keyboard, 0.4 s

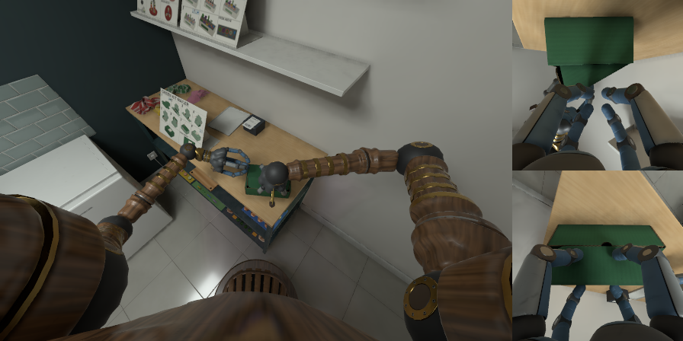R 81 733 446, 4 90 44, -64 -31 70, 84, tips 0 -50 179, 50 0 179, -4 54 179, -53 4 179. L -54 707 523, 95 32 -6, -17 65 74, 30, tips 0 24 179, 25 0 179, 0 -25 179, -25 0 179. Base. Head 5 55. Camera 861, 0 82 57, 100 0 0

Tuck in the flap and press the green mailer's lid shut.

R> a2 f14 s15 k13 j1 x8 middle 1 -3 -1 ring 3 -1 0 L> a34 r16 w5 q3 j5 x1
